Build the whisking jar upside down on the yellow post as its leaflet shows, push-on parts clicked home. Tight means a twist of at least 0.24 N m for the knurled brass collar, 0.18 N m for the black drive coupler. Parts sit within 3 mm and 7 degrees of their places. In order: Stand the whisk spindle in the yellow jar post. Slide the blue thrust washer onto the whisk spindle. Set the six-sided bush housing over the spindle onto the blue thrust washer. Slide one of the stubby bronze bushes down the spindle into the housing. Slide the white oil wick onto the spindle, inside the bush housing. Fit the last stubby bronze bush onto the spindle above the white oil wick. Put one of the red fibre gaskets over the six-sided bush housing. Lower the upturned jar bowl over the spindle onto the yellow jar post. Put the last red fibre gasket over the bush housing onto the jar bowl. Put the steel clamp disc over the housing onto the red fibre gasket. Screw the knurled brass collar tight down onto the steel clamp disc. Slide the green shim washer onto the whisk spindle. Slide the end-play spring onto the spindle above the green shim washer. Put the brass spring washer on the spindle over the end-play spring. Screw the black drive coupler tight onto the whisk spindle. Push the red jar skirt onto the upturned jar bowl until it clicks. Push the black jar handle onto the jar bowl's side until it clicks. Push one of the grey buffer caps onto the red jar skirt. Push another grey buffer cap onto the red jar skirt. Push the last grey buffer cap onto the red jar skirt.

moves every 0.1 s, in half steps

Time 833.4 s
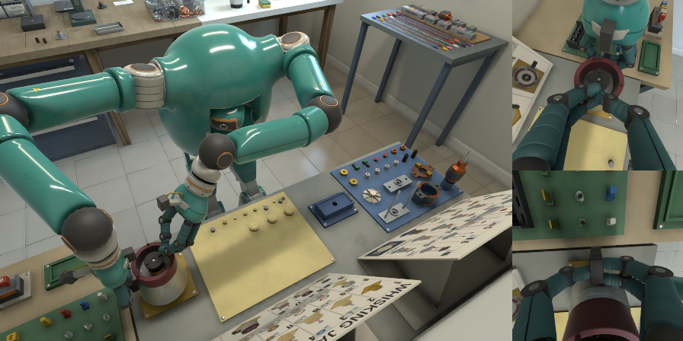C546 R431661315496600501454497589012t500484629i512513630m488513629e380584363 L454641330452576457433500574000t500504645i512496646m488496646e542607399

hold
Rt500507497i500493496m500494498 L500502500
R500498502t500500501i500499500m500499500 L500504500
R500486502500500498500t500498500i500501500m500501500
R500476504500500494500t500498500i500503500m500503500 L500504500
R500476510498500494500t500497499i500504499m500504499
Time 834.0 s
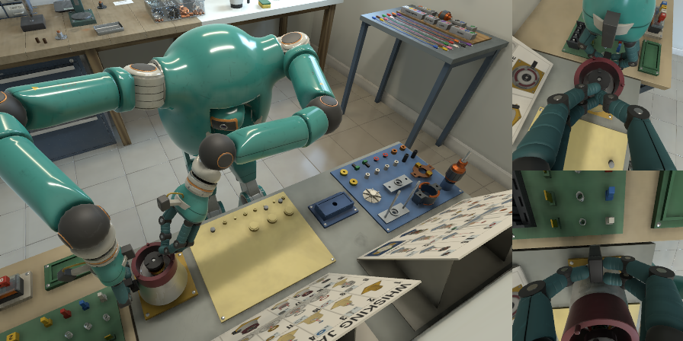C546 R431658316498600501454498589016t500481630i512515631m488514630e379583365 L454641330452576457433500574000t500504645i512496646m488496646e542607400

R500482518498500496500t500495500i500507499m500507499
R503490524t500496500i500506500m500506500
R505498526t500498500
R502502518m500502501
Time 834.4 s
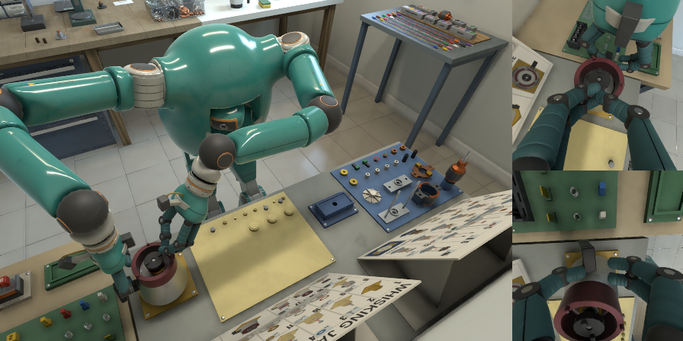C546 R431656320500600499454500589028t500475630i512520630m488520630e376583367 L454641330452576457433500574000t500504645i512496646m488496646e542607400

hold
R498504506t500504498
Rt500505498
Rt500506498
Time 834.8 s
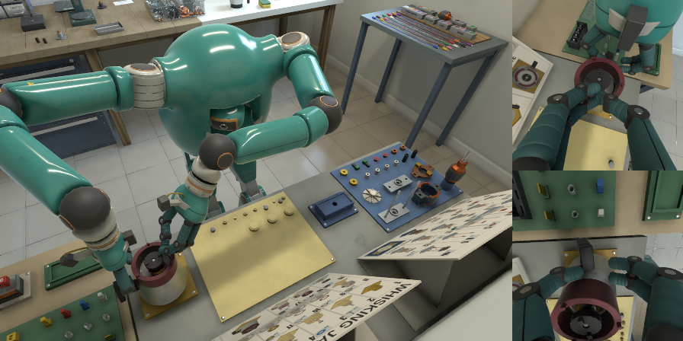C546 R432656321500600499454501589032t500473630i512521630m488521630e376583368 L454641330452576457433500574000t500504645i512496646m488496646e542607400

Rt500507498
Rt500508498
Rt500509498
hold
Rt500509497
Rt500509497
R496508508t500510496
R494512510504500500500
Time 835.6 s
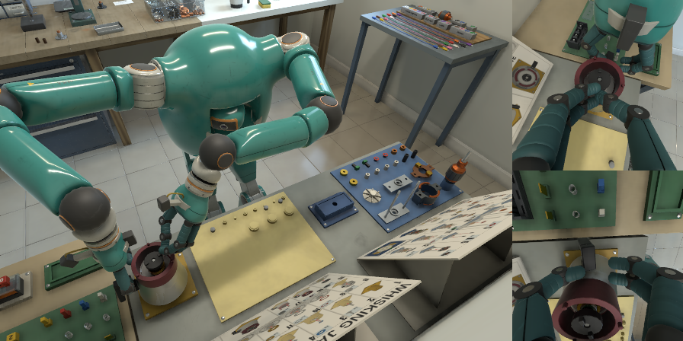C546 R432656320500600499454501589029t500475630i512521630m488521630e376583368 L454641330452576457433500574000t500504645i512496646m488496646e542607400

R494518512t500510496 L500510500
R494522512 L502518500
R492526514 L502524500m500501500
R492532514t500509498 L504530500
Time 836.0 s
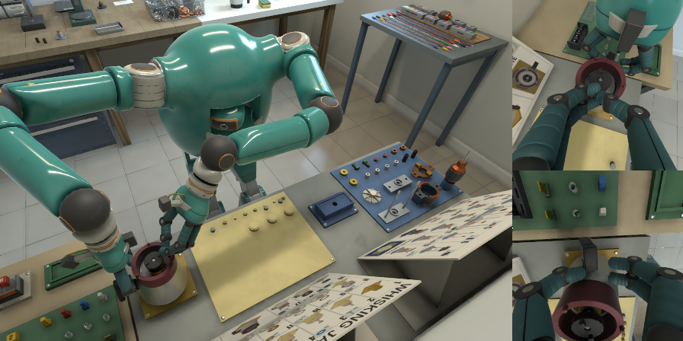C546 R432657320501600498454502589028t500476628i512521630m488521630e376583368 L455641329451575456433500574000t500505645i512496646m488497645e543607400

R490534514t500510498
R490534514
Rt500510499
R488524514
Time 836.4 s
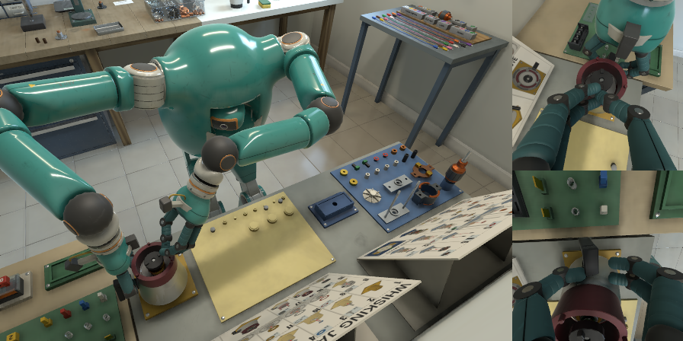C546 R433659320502600498454502589027t500477627i512521630m488521630e376583367 L455642329451575456433500575000t500505645i512496646m488498644e543608400

Rt500509501 Lt500498499m500498501
Rt500509502
hold
Rt500509502 L502528504m500499502
Rt500509503 Lt500499499
R488530514 L504534504
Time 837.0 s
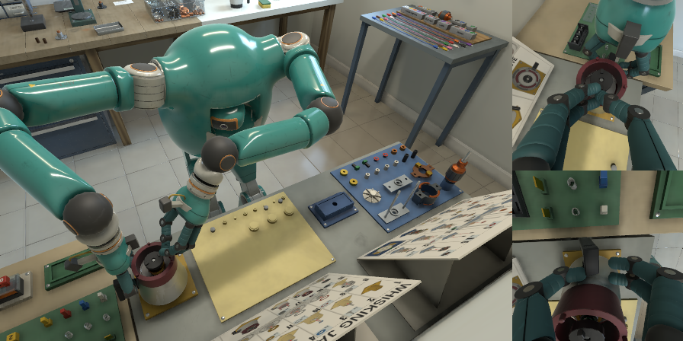C546 R433659320502600498454502589027t500478628i512521630m488521630e376583367 L455642329451575456433500575000t500505645i512496646m488498644e543608400

R488536514t500509503 L504540502
R486536516t500508503 L504542504m500498502
Rt500508503
Rt500509501
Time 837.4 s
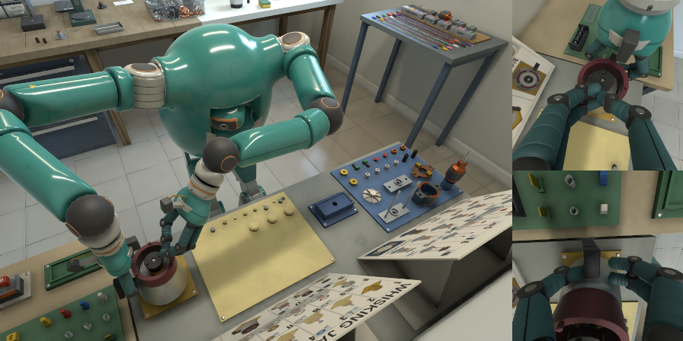C546 R433661320502600498454502589027t500478630i512521630m488521630e376584367 L455642329450574455433501575000t500505644i512497646m488498643e543608400

hold
L502540506
hold
Rt500506501
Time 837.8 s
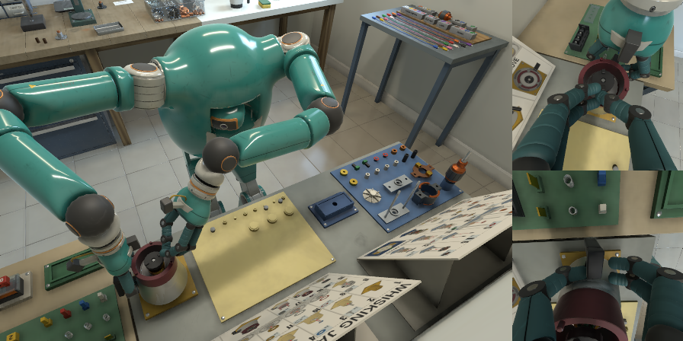C546 R432661321502600498454502589025t500480630i512521630m488521630e376584367 L455642328450574455433501575000t500505644i512497646m488497643e543608400

R488522510506500504500t500505501
R488512510t500504501 L500532508
R488502508t500503502 L498524510t500499500
R490492506t500503501 L496518510
